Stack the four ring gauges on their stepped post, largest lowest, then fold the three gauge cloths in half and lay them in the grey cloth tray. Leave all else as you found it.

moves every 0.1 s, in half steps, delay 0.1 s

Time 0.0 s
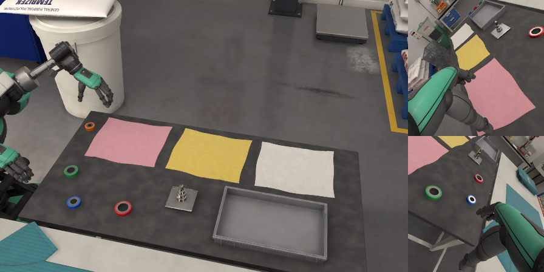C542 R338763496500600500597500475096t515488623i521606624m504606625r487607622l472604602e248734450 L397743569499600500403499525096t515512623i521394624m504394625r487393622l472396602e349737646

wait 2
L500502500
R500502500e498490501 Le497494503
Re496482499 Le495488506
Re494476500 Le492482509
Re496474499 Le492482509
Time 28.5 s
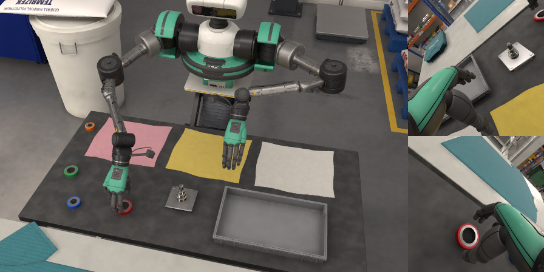C542 R430785482500600500476500403069t515504625i524588625m506589625r490540566l478539559e413719586 L526761515500600500523500597096t515512623i521394624m504394625r487393622l472396602e616703555

R500534500t500504500i500495500m500495500
R500518500t500504500i500495500m500495500
R500504500500500500500t500504500i500495500m500495500
Rt499504500i500495500m500500499
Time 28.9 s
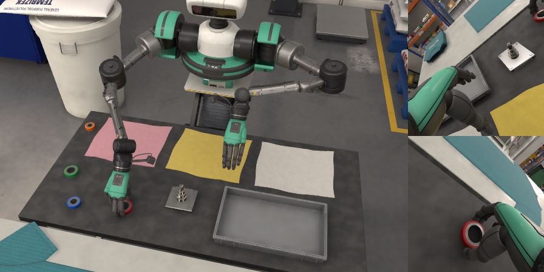C542 R430792482500600500476500403058t516509625i524582625m506582626r490540566l478539559e415722585 L526761515500600500523500597096t515512623i521394624m504394625r487393622l472396602e616703555

Rt499504500i500495500m500501500
Rt500501500i500499500m500498500
Rt501509499i499495499m500494499r500500498l501500499
Rt501518498i499491499m500490498r500500497l501500497
Rt502522497i499489499m500489498r500500497
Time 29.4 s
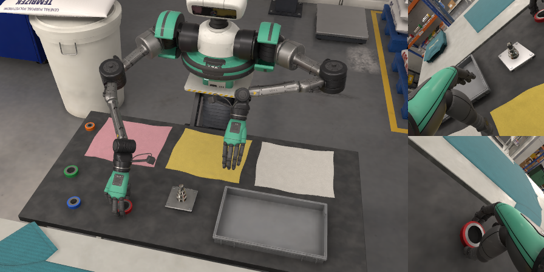C542 R430792482500600500476500403054t515512625i524580625m506581625r490540565l479539559e415722585 L526761515500600500523500597096t515512623i521394624m504394625r487393622l472396602e616703555

R501490502r500500497l501500497
R502470501t501522496i499488498m500488497r500500497
R511448501r500500497l500500498
R533430507r500500497l500500498
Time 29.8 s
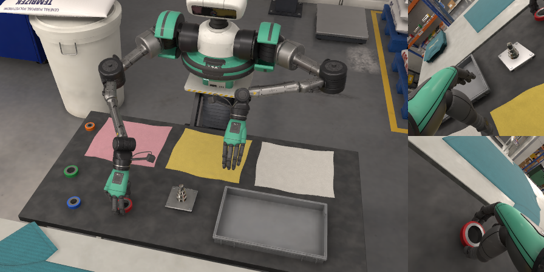C542 R430789482500600500476500403051t516513624i524578625m506580625r490540561l479540555e414721585 L526761515500600500523500597096t515512623i521394624m504394625r487393622l472396602e616703555

R558428512e495466497
R577434515i499491499r500501498l500501498e504468491
R589446518e511474486
R595452518e516480483
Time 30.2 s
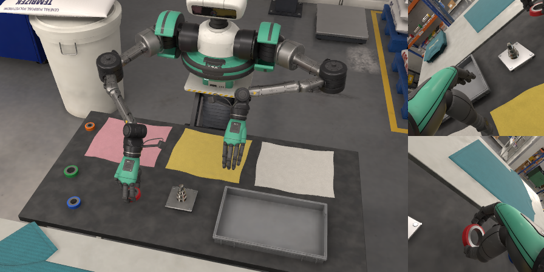C542 R443775484500600500476500403049t516514624i524575625m506581625r491540558l479540553e413715585 L526761515500600500523500597096t515512623i521394624m504394625r487393622l472396602e616703555

R595458518i499494499m499487497r499501499l500501499e521482479
R597464520e528486475
R597472520e532488474
R597484520r500501499l500501499e538492472
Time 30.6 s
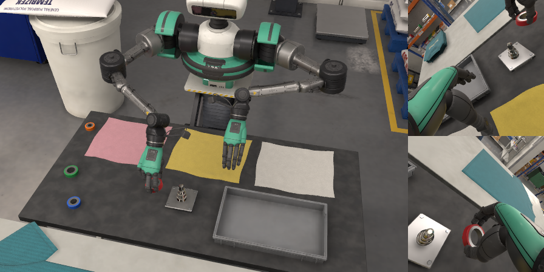C542 R463767488500600500476500403049t516514624i524575625m505581625r490541557l478541552e417711581 L526761515500600500523500597096t515512623i521394624m504394625r487393622l472396602e616703555

R589494518e538498474
R569498515e532500480
R545500510e523500485
R520498505
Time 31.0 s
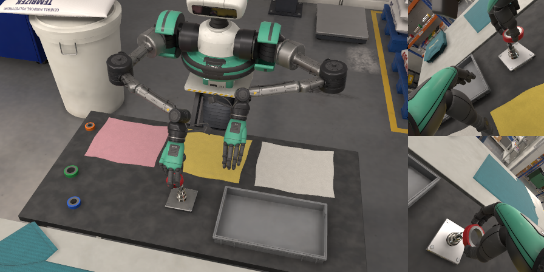C542 R480766491500600500476500403048t516514624i524574625m505581625r490542556l478542551e425710576 L526761515500600500523500597096t515512623i521394624m504394625r487393622l472396602e616703555

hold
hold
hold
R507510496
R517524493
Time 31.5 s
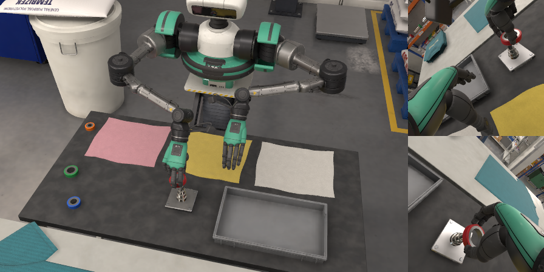C542 R481766491500600500476500403048t516514624i524574625m505581625r490542556l478542551e426710575 L526761515500600500523500597096t515512623i521394624m504394625r487393622l472396602e616703555

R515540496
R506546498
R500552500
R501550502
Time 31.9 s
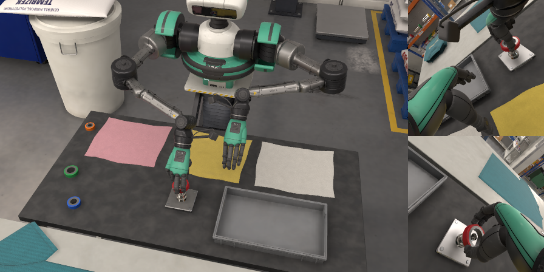C542 R483774490500600501476501403048t516514624i524574625m505581625r490542556l478542551e429714574 L526761515500600500523500597096t515512623i521394624m504394625r487393622l472396602e616703555

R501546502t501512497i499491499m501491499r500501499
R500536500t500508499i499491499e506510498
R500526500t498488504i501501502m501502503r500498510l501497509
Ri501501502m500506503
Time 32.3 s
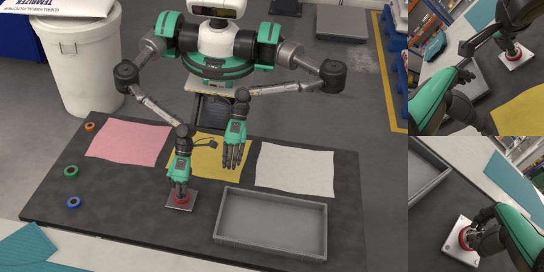C542 R484783490500600501477501403012t518536621i522562623m506565622r490543556l478542551e430718574 L526761515500600500523500597096t515512623i521394624m504394625r487393622l472396602e616703555

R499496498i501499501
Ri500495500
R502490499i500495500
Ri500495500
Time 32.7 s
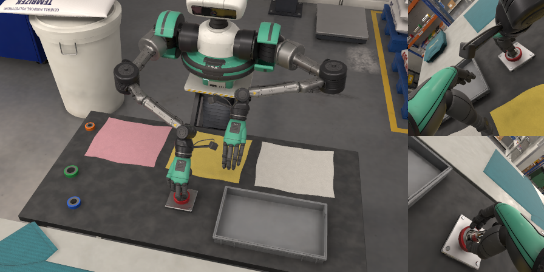C542 R484783490500600500476500403028t515523625i524562625m506571625r490540566l479539560e430718573 L526761515500600500523500597096t515512623i521394624m504394625r487393622l472396602e616703555

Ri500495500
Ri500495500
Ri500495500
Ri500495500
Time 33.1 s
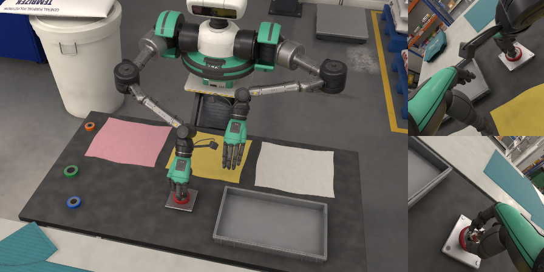C542 R484783490500600500476500403026t515522625i524557625m506571625r490540566l479539560e430718573 L526761515500600500523500597096t515512623i521394624m504394625r487393622l472396602e616703555

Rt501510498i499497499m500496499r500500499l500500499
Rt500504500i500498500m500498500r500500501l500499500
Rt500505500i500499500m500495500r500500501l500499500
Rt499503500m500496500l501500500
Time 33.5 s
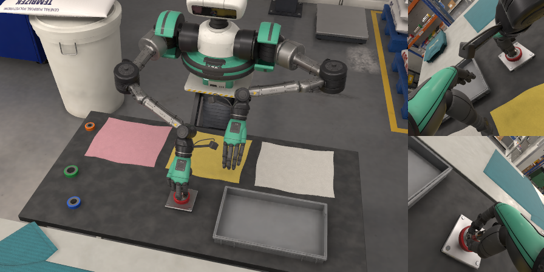C542 R484783490500600500476500403017t516528624i523551625m506568625r490540566l479539559e430718573 L526761515500600500523500597096t515512623i521394624m504394625r487393622l472396602e616703555

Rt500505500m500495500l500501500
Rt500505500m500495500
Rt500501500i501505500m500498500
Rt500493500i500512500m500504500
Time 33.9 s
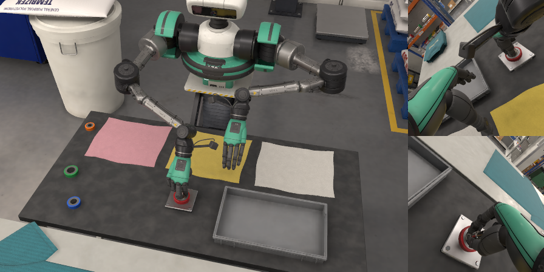C542 R484783490500600500476500403011t515531624i523551625m506564625r490540567l479539560e430718573 L526761515500600500523500597096t515512623i521394624m504394625r487393622l472396602e616703555

Rt500486499i502525501m500512499
Rt500482500i500524500m500519499
Rt500483500i499521500m500517500
Rt500485500i499516499m500514500
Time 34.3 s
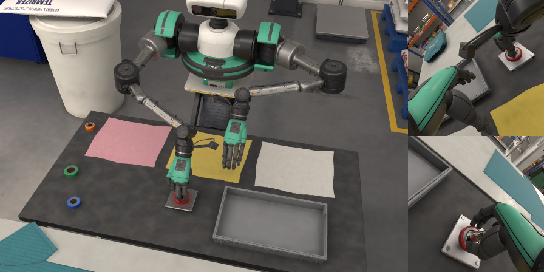C542 R484783490500600500476500403041t515519624i525574626m506576625r490540567l478539560e430718573 L526761515500600500523500597096t515512623i521394624m504394625r487393622l472396602e616703555

Rt500491500
hold
Rm500501500
hold
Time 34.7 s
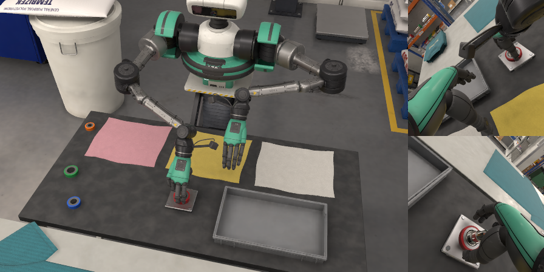C542 R484783490500600500476500403069t515505624i524589625m507589625r490540567l478539560e430718573 L526761515500600500523500597096t515512623i521394624m504394625r487393622l472396602e616703555

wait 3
R500482500
R498458501
R494430502
R489414505
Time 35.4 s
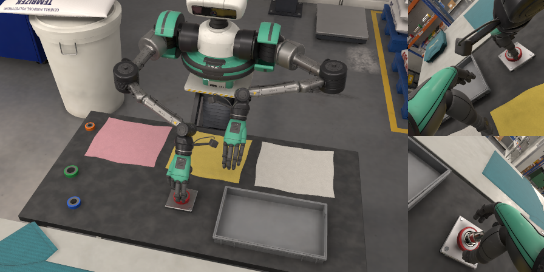C542 R484781490500600500476500403070t515504624i524589625m507590625r490540567l478539560e430717574 L526761515500600500523500597096t515512623i521394624m504394625r487393622l472396602e616703555

R458432514e460466520
R424470524e436478539
R401500531e426494553
R394508531e426500561
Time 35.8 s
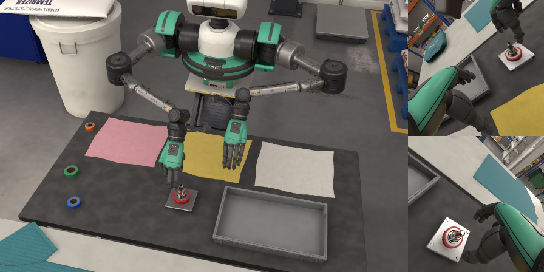C542 R478767492500600500476500403070t515504624i524589625m507590625r490540567l478539560e421710578 L526761515500600500523500597096t515512623i521394624m504394625r487393622l472396602e616703555

R397508532e434500561
R399508532e439500564
R399508532e448500563
R397508532
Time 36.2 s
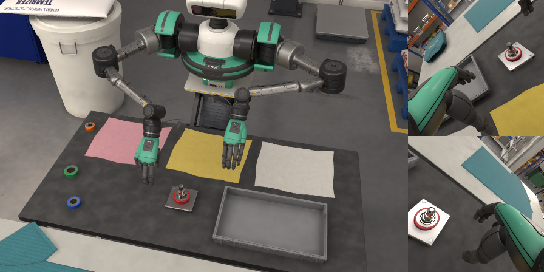C542 R454768500500600500477500403070t515504624i524589625m507590625r490540567l478539560e407710591 L526761515500600500523500597096t515512623i521394624m504394625r487393622l472396602e616703555

R397506532
R397508532
R398508530
R398508530
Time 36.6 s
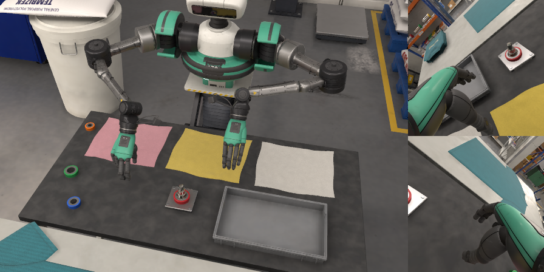C542 R432770506500600500477500403070t515504624i524589625m507590625r490540567l478539560e398711605 L526761515500600500523500597096t515512623i521394624m504394625r487393622l472396602e616703555

R396508530e476496561
R397508532e481492556
R397508532
R398506530
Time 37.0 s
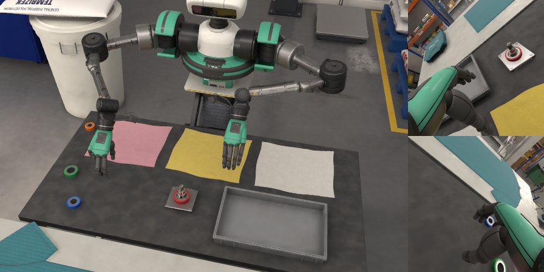C542 R411772513500600500477500403070t515504624i524589625m507590625r490540567l478539560e393710618 L526761515500600500523500597096t515512623i521394624m504394625r487393622l472396602e616703555

R399510532
R398508530
R400514529
R406522527
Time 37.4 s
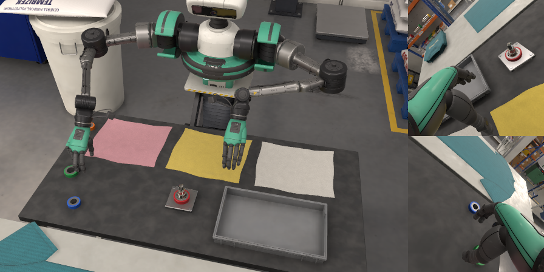C542 R389773520500600500477500403070t515504624i524589625m507590625r490540567l478539560e391711627 L526761515500600500523500597096t515512623i521394624m504394625r487393622l472396602e616703555

R426526524
R447524518500500500500
R471516508
hold
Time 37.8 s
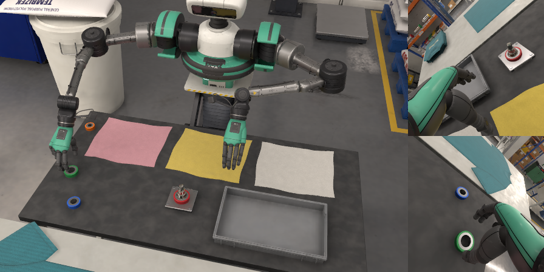C542 R374778524500600500477500403070t515504624i524589625m507590625r490540567l478539560e390712630 L526761515500600500523500597096t515512623i521394624m504394625r487393622l472396602e616703555

hold
hold
hold
hold
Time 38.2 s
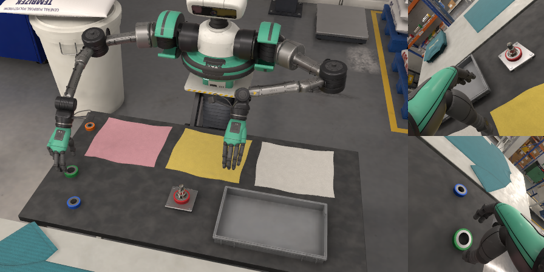C542 R372779525500600500477500403070t515504624i524589625m507590625r490540567l478539560e391712629 L526761515500600500523500597096t515512623i521394624m504394625r487393622l472396602e616703555

R501520504
R502540506t500503500i500496500m500497500
R502550506t500505500i500494500m500495500
R501546504t500505500i500494500m500495500e501504489
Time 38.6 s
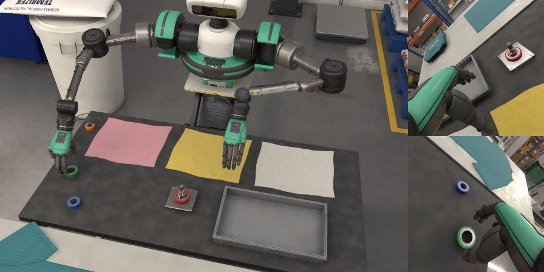C542 R372784526500600500477500403067t515506624i524587625m506588625r490540567l478539560e391713629 L526761515500600500523500597096t515512623i521394624m504394625r487393622l472396602e616703555

R501542504t500505500i500494500m500495500
R500534500t500505500i500494500m500495500
R501522502t500504500i500495500m500495500
Rt500504500i500495500m500495500
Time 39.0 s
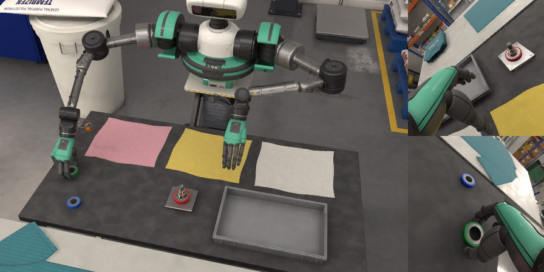C542 R372792526500600500477500403055t515511624i524580625m506582625r490540567l478539560e391714627 L526761515500600500523500597096t515512623i521394624m504394625r487393622l472396602e616703555

R501502502t500504500i500501500m500495500
Rt500504500m500495500
Rt500503500i500498500m500499500r500500499
Rt501511499i499493500m500495499r500500497l501500498
Rt501519497i499490499m500491498
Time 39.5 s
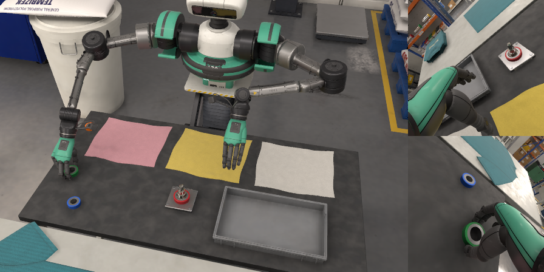C542 R372793526500600499477499403050t515514624i524579625m506579625r490540567l478539560e391715627 L526761515500600500523500597096t515512623i521394624m504394625r487393622l472396602e616703555

Rt501521496i499490498m499489497r500500497l501500497
Rt501522496i499488498m499488497r500500497
Rr500500497l500500498
R498498501r500500497l500500498
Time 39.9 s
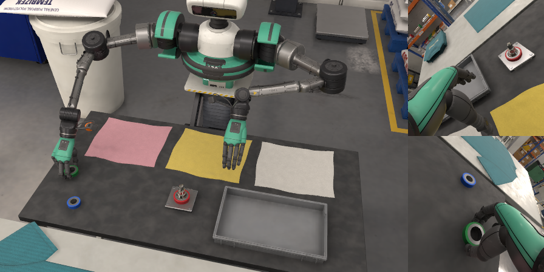C542 R372793526500600500477499403046t515517624i524577625m506578625r490540563l479539557e391715627 L526761515500600500523500597096t515512623i521394624m504394625r487393622l472396602e616703555

R500478500r500500497l500500498
R508456498
R534438488r500501497l500501498
R565438481
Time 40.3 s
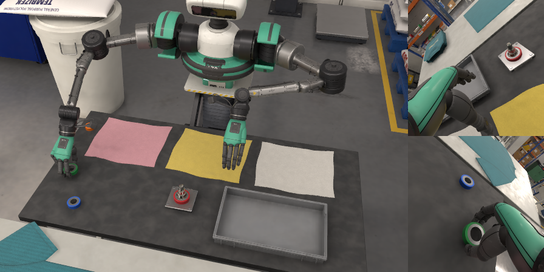C542 R373789526500600500477500403046t515516624i524576625m506578625r490540559l479540554e391714628 L526761515500600500523500597096t515512623i521394624m504394625r487393622l472396602e616703555

R588452472
R597470470r500501499l500501498
R603480468
R603480468e507492460
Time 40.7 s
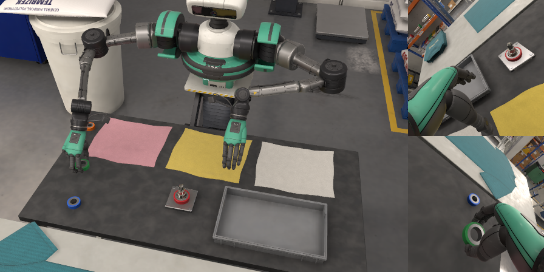C542 R389779521500600500477500403046t515516624i524576625m506578625r490541557l478541552e391712627 L526761515500600500523500597096t515512623i521394624m504394625r487393622l472396602e616703555

R604480470r499501499
R604478470
R604482470
R603480468
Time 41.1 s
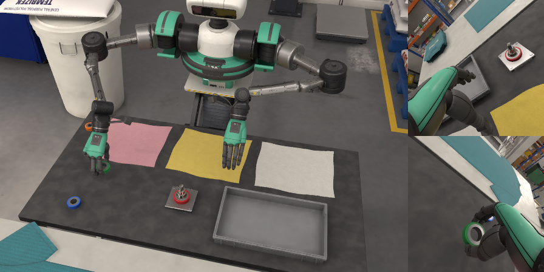C542 R410776514500600500476500403046t515516624i524576625m506578625r490542556l478541551e393711618 L526761515500600500523500597096t515512623i521394624m504394625r487393622l472396602e616703555

R601480468
R602480470e528496438
R602480470e535496434
R603478468e537494435
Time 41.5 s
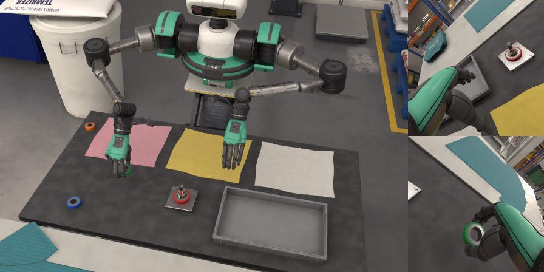C542 R429772508500600500477500403046t515516624i524576625m506578625r490542556l478541551e398712605 L526761515500600500523500597096t515512623i521394624m504394625r487393622l472396602e616703555

R603480468e545496433
R603482468e549496434
R603482468498500501500e554496436
R604488470e561498436
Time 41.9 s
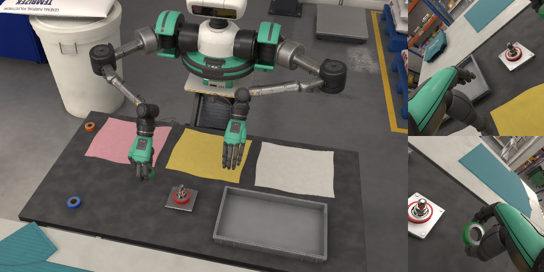C542 R453768500500600500476501403046t515516624i524576625m506578625r490542556l478541551e407711591 L526761515500600500523500597096t515512623i521394624m504394625r487393622l472396602e616703555

R600490471e564498442
R594494471e566500447
R576496476e557502460
R554498484e542502473
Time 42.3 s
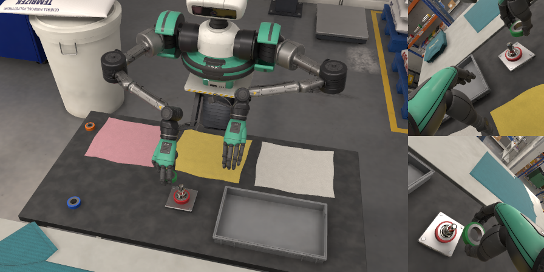C542 R472766494500600500476500403046t515516624i524576625m506578625r490542556l478541551e420710579 L526761515500600500523500597096t515512623i521394624m504394625r487393622l472396602e616703555

R527498492
hold
hold
hold
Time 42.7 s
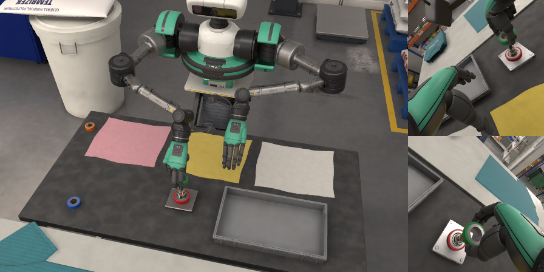C542 R482766491500600500476500403046t515516624i524576625m506578625r490542556l478541551e426711575 L526761515500600500523500597096t515512623i521394624m504394625r487393622l472396602e616703555

R502518499
R504538499
R504554499
R502556499
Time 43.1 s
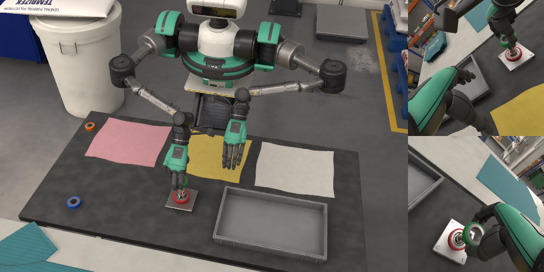C542 R482770491500600500477500403046t515516624i524576625m506578625r490542556l478541551e427713575 L526761515500600500523500597096t515512623i521394624m504394625r487393622l472396602e616703555

R502552499
R501542502e506514498
R501534502
R500528500t501517497i499492499m501492499
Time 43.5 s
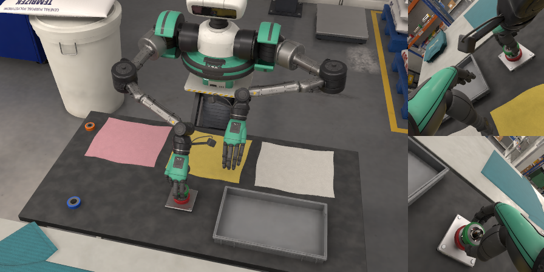C542 R482781491500600500477500403046t515516624i524576625m506578625r490542556l478541551e428718574 L526761515500600500523500597096t515512623i521394624m504394625r487393622l472396602e616703555

R500518500t500506500i500497500m500497500
R500506500t500499500i500501500m499500500
Rt500499500i500501500m499501500
Rt500499500i500502500m500502500
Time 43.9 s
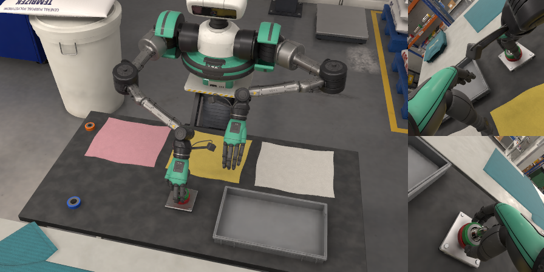C542 R482786491500600500476500403049t515514625i524577625m505579625r490542556l478541551e429719574 L526761515500600500523500597096t515512623i521394624m504394625r487393622l472396602e616703555

Rt500498500i500502500m500502500
Rt500494500i500505500m500505500r500499501l500499501
Rt500493500i500507500m500506500r500497503l501497503
Ri500506500m501504500r500499506l500499504
Rt500498500m501502500r500499505l500499503
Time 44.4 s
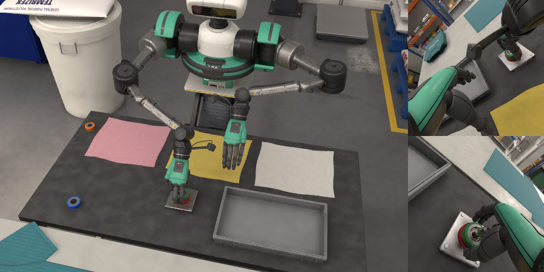C542 R482786491500600500476500403062t515508625i524584625m505585625r490540558l478539553e429719574 L526761515500600500523500597096t515512623i521394624m504394625r487393622l472396602e616703555

R501494502l501500505 L504500499
R500472500r500500502 L517504495
R498446501r500500502l501500503 L535508492
R498416501r500500502l500500502 L553510489
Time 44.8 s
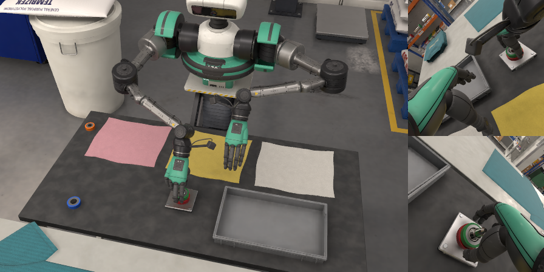C542 R482782491500600500477500403064t514507625i524586625m506586625r490540563l479539558e429719574 L528762514500600500523500597096t515512623i521394624m504394625r487393622l472396602e617703556

R487408500t500502500i500497500m500497500r500500503e483454505 L559508487
R451434498500504500500t501502500i500498500m500498500r500500502 L552504487
R412470497500508500500t501510499i499495500m500495499r500501499l500500498 L537502491
R390498495502508499500t500499500i500499500m500499500r500501500l501500500 L517500495
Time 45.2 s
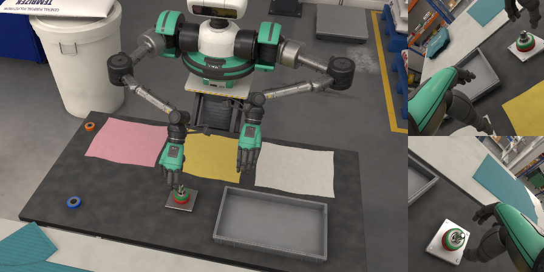C542 R478767490500600499476499403061t515508625i524584625m506584625r490540566l479539560e424711576 L539763512500600500523500597096t515512623i521394624m504394625r487393622l472396602e625705564

R386508494502508499500t500507500i500496500m500496500r500500499l500500499e452500537
R386510494500510500500t500498500i500501500m500501500r500500501l500500501e456498536
R388508493500510500500e462500534
R388510493500508500500r500500501e466504533
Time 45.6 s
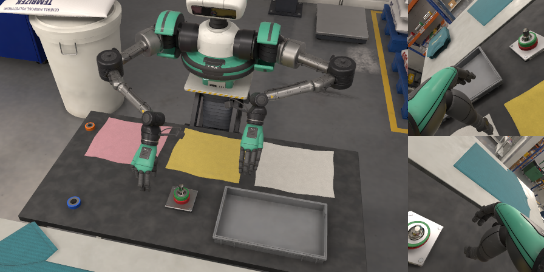C542 R455768490500600500469500405052t515514625i524581625m506581625r490540565l478539559e414711584 L541764511500600500523500597096t515512623i521394624m504394625r487393622l472396602e627705565

R388510493500508500500e472504531
R386512496500510500500e475504528
R386508494500510500500e480502523
R386510494500510500500e484506517
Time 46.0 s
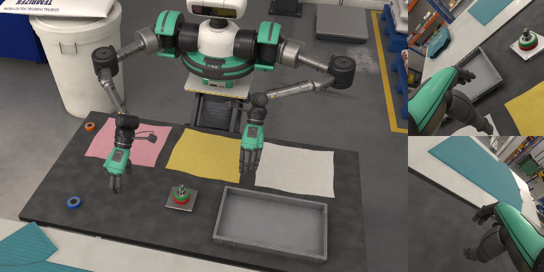C542 R428770488501600500462500407057t515511624i523583625m506583625r490540566l478539559e408712590 L541763511500600500523500597096t515512623i521394624m504394625r487393622l472396602e627705565

R388508493498508501500e487506514
R388510493498508501500e493506510
R388512495501508502500e499508502
R392518494501508502500e505510496
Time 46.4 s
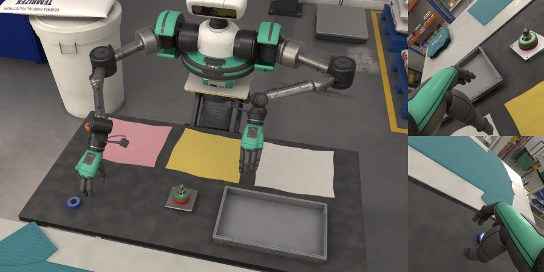C542 R404773487501600500457500410057t515511624i523583625m506583625r490540566l478539559e405713593 L541763511500600500523500597096t515512623i521394624m504394625r487393622l472396602e627705565

R402524493498508501500
R424524495498506501500
R449524498
R477514498
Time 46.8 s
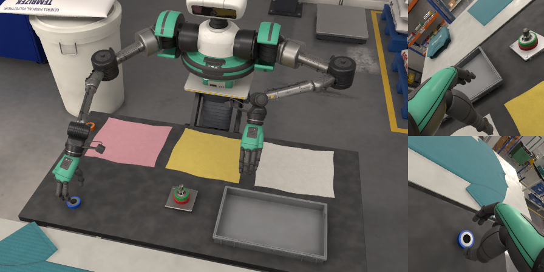C542 R387777487501600500453500412057t515511624i523583625m506583625r490540566l478539559e407716592 L541764511500600500523500597096t515512623i521394624m504394625r487393622l472396602e627705565

hold
hold
R500498500500502500500
hold
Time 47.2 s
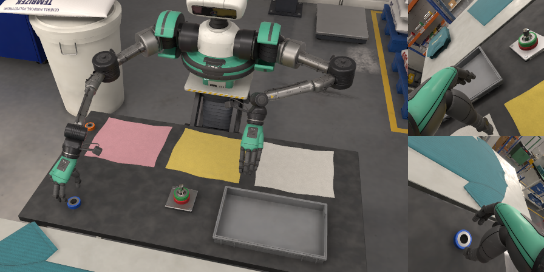C542 R384779486500600500453500412057t515511624i523583625m506583625r490540566l478539559e408717591 L541764511500600500523500597096t515512623i521394624m504394625r487393622l472396602e627705565

L500500500
R501504502
R502524501
R503544503t500504500i500497500m500497500
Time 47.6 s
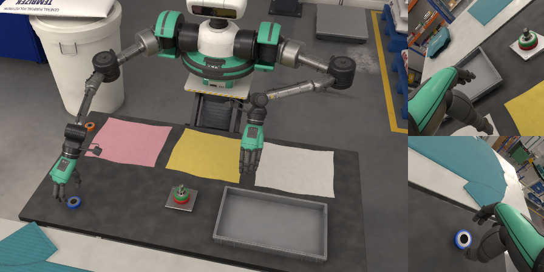C542 R384779486501600500452500412057t515511624i523583625m506583625r490540566l478539559e408717591 L541764511500600500523500597096t515512623i521394624m504394625r487393622l472396602e627705565

R503550503t500505500i500495500m500495500
R503546503t500505500i500495500
R502542501t500504500i500495500m500495500
R500536500t500504500i500495500m500495500
